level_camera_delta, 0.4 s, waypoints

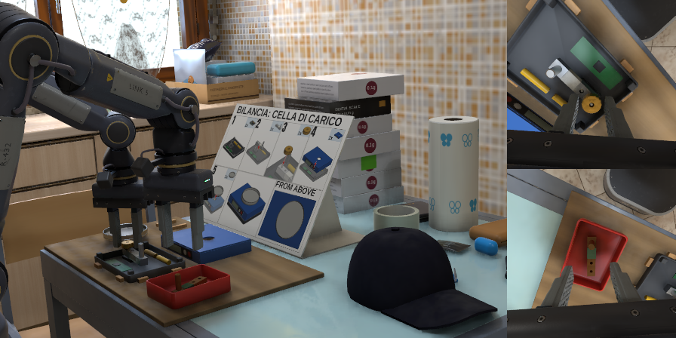R -139 357 1175, 0 100 0, -90 0 44, 48. L -272 415 1383, 0 100 0, -97 0 26, 33. Base. Camera 465, -1 20 98, 100 5 0

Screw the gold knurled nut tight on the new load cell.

R500500500 L500500500500398499500 B500500500
